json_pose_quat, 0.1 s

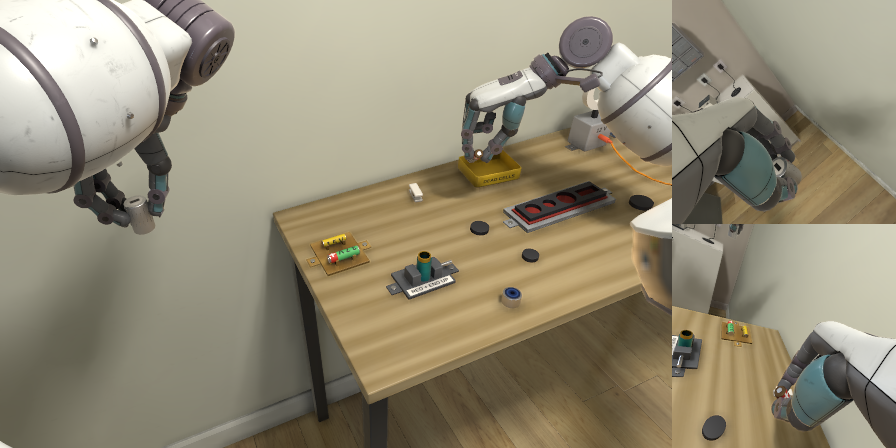R 775 -313 142, 4 21 -98, 58 79 20, 3, tips 21 41 153, 24 73 155, 9 56 78. L 761 302 262, 0 1 -100, -29 -96 -1, 20, tips 21 -37 153, 34 -76 154, 9 -78 154. Base. Camera 152 292 643, 71 -33 -62, -46 -88 -6
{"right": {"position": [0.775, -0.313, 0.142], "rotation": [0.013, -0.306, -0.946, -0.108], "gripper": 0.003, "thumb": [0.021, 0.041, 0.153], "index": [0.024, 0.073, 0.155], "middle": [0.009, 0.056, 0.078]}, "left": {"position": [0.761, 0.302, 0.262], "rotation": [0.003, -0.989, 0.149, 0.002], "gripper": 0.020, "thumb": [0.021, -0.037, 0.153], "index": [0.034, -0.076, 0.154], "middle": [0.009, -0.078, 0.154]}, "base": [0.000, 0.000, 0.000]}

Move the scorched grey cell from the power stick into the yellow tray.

{"right": {"position": [0.794, -0.345, 0.142], "rotation": [-0.044, -0.260, -0.962, -0.075], "gripper": 0.000, "thumb": [0.024, 0.057, 0.148], "index": [0.026, 0.057, 0.149]}, "left": {"position": [0.761, 0.302, 0.263], "gripper": 0.005, "thumb": [0.023, -0.052, 0.149], "index": [0.032, -0.068, 0.152], "middle": [0.009, -0.072, 0.151]}}
